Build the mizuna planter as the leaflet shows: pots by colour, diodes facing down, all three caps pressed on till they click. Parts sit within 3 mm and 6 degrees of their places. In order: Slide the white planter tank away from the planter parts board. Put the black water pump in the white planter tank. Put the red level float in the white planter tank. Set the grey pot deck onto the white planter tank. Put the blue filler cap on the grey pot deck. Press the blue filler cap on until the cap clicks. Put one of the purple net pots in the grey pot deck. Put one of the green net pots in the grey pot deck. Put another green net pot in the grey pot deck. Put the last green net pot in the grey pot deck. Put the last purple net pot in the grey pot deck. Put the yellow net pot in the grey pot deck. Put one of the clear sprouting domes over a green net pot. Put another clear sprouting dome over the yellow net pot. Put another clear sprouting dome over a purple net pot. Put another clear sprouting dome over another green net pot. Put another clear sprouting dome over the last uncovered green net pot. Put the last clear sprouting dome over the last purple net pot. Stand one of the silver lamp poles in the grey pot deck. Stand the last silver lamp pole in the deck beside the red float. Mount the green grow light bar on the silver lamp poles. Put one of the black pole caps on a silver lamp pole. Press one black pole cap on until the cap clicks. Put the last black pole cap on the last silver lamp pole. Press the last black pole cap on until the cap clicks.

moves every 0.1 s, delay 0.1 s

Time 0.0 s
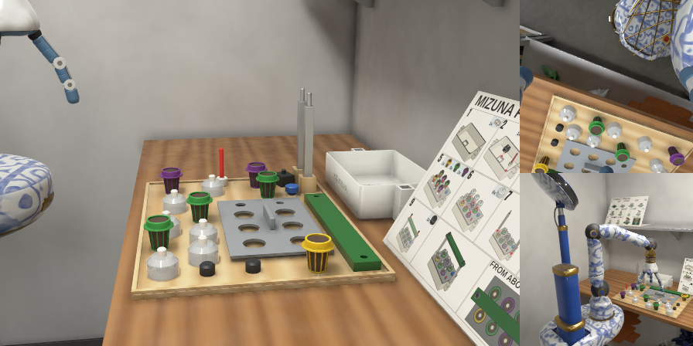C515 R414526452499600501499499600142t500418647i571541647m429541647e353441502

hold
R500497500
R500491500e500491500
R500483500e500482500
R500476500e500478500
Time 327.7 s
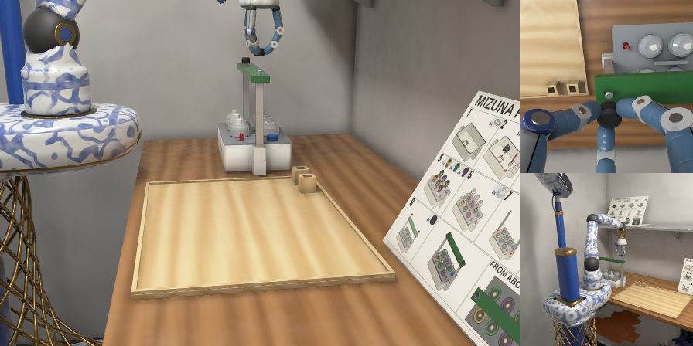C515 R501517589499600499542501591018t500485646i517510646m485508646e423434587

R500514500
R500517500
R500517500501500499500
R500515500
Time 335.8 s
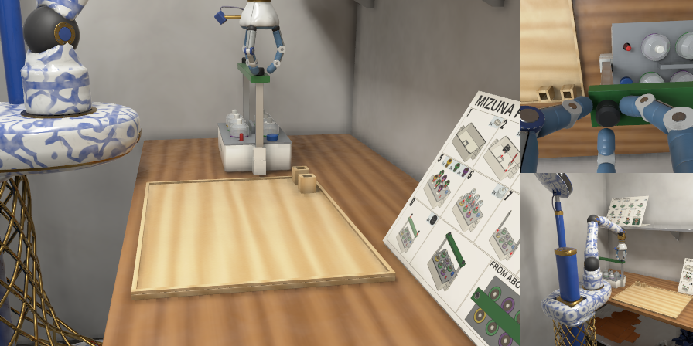C515 R501528589500600500542500591029t500477646i519511647m480511647e426435589

Rt500505500i495497499m505497499
Rt500505500i495497499m505497499
Rt500502499i495498498m504498498
Rt500506496i489494494m510494494
Rt500511494i484491491m516491491
Rt500513494i483490490m517491490
hold
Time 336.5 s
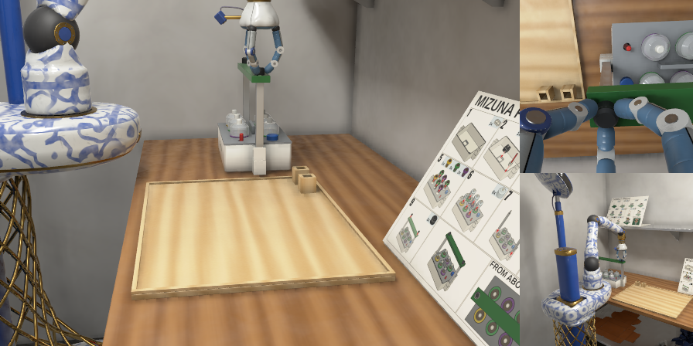C515 R501528589500600500542500591019t500482646i515508647m485508646e426435589

Ri484491491
Rt500511495
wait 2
R500498500
R500496500
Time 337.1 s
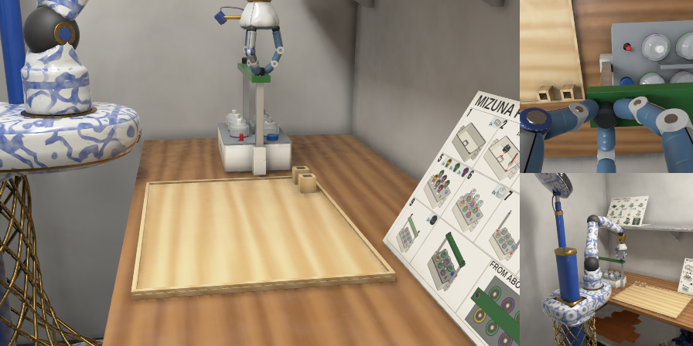C515 R501529589500600500542500591018t500483646i515508646m485509646e426435589

hold
hold
hold
R500501500t500506497i491496496m508495496
R500502500t500499500i499500500m501500500
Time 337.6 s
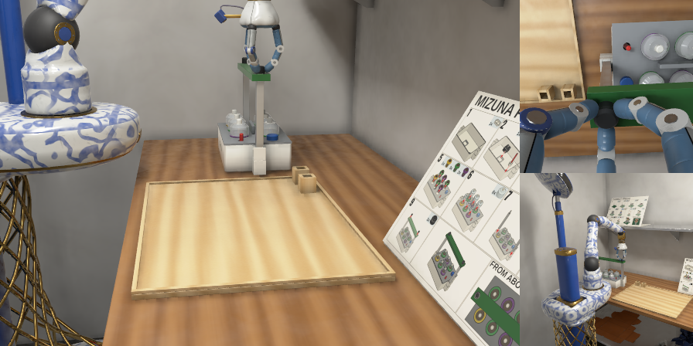C515 R502528589500600500542500591018t500483646i515508646m485509646e425435589

Ri501500500m499500500
Rt500499500i501501500m499501500
R499498499t500498500i502501500m498501500
Rt500497500
